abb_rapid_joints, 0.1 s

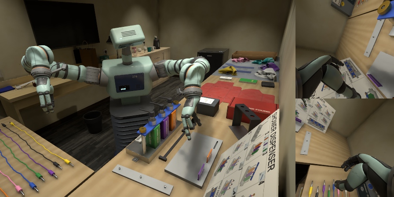R joints 121 92 -83 99 119 -84 55, 574 -327 280, 0 0 -100, 100 9 0, 36, tips 13 15 104, 20 63 106, 5 64 105. L joints 110 53 -79 66 105 -65 5, 736 172 196, 27 27 -92, -70 72 1, 58, tips 12 9 104, 13 -88 104, 5 -36 62. Torso joints 146. Base. Camera 1206 -61 544, -91 15 -40, 18 98 -6
T_ROB_R: MoveAbsJ [121.0,92.1,-82.8,99.4,118.6,-83.7,55.3], vmax, fine, tool0;
T_ROB_R: g_MoveTo 36.4;
T_ROB_R: Set_thumb [12.8,14.7,104.1];
T_ROB_R: Set_index [20.3,63.5,105.6];
T_ROB_R: Set_middle [5.3,63.9,105.3];
T_ROB_L: MoveAbsJ [109.9,53.1,-79.0,65.8,104.8,-64.7,5.2], vmax, fine, tool0;
T_ROB_L: g_MoveTo 58.4;
T_ROB_L: Set_thumb [12.4,8.9,103.5];
T_ROB_L: Set_index [12.7,-87.6,104.2];
T_ROB_L: Set_middle [5.3,-36.5,62.2];
Set_torso [145.8];
Set_base [0.0,0.0,0.0];

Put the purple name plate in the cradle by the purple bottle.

T_ROB_R: MoveAbsJ [121.0,92.1,-82.8,99.4,118.7,-83.8,55.3], vmax, fine, tool0;
T_ROB_R: g_MoveTo 36.2;
T_ROB_R: Set_thumb [13.0,14.9,104.0];
T_ROB_R: Set_index [19.5,62.7,104.9];
T_ROB_R: Set_middle [5.2,64.0,105.3];
T_ROB_L: MoveAbsJ [106.2,50.4,-77.3,58.7,106.0,-62.3,-1.7], vmax, fine, tool0;
T_ROB_L: g_MoveTo 58.5;
T_ROB_L: Set_thumb [12.2,9.2,103.6];
T_ROB_L: Set_index [12.8,-87.6,104.2];
T_ROB_L: Set_middle [5.3,-37.0,61.7];
Set_base [0.1,-0.1,0.0];
